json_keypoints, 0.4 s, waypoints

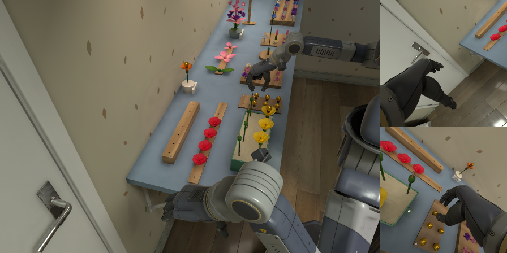R 495 -298 127, -2 -2 -100, 97 25 -3, 28, tips 15 26 125, 24 69 126, 6 68 126, -10 40 66, -21 40 59. L 334 421 303, 0 0 -100, -100 0 0, 96, tips 15 12 123, 21 -106 124, 4 -106 125, -13 -107 122, -28 -104 102. Base. Camera 148 676 872, 43 -59 -69, -84 -54 -6
{"right": {"points": [498.0, -296.4, 247.3, 472.3, -304.3, 127.9, 518.4, -292.3, 126.7], "thumb": [15.0, 25.7, 124.9], "index": [24.0, 68.6, 125.5], "middle": [6.3, 68.0, 125.9], "ring": [-9.9, 40.0, 65.9], "little": [-21.2, 39.6, 59.2]}, "left": {"points": [334.6, 421.0, 423.2, 276.4, 421.0, 303.3, 392.4, 421.0, 303.1], "thumb": [15.0, 12.0, 123.1], "index": [21.1, -105.7, 124.2], "middle": [4.0, -106.2, 125.3], "ring": [-12.5, -106.9, 121.5], "little": [-28.1, -104.4, 102.2]}, "base": [0.0, 0.0, 0.000]}

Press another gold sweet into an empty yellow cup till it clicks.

{"right": {"points": [511.8, -319.9, 180.2, 488.6, -325.8, 60.2, 534.9, -313.8, 60.2], "thumb": [15.2, 25.5, 124.9], "index": [23.9, 68.1, 125.5], "ring": [-9.9, 40.0, 65.8], "little": [-20.9, 39.6, 59.2]}, "left": {"points": [334.6, 421.1, 423.2, 276.3, 421.0, 303.4, 392.3, 421.0, 303.1]}}
